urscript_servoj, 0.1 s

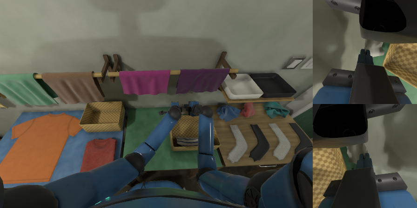R joints 12 7 101 23 -65 -109, 627 -251 927, 72 21 -66, 68 0 73, 5. L joints -41 26 73 -23 -56 -49, 627 -169 927, 72 -21 -66, -67 0 -74, 4. Torso joints 705. Base. Head -3 52. Camera 106 -5 1624, 62 -3 -78, -5 -100 0
servoj([0.2066, 0.1215, 1.7617, 0.3965, -1.1317, -1.8942]) # right
rq_move(242) # right
servoj([-0.7204, 0.4550, 1.2818, -0.3991, -0.9737, -0.8491]) # left
rq_move(245) # left
set_torso([0.705])
set_base([0.000, 0.000, 0.0000])
set_head([-0.0526, 0.8998])

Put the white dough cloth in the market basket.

servoj([0.2168, 0.0822, 1.8108, 0.3918, -1.1773, -1.8867]) # right
rq_move(238) # right
servoj([-0.7397, 0.4253, 1.3350, -0.3759, -1.0365, -0.8490]) # left
rq_move(241) # left
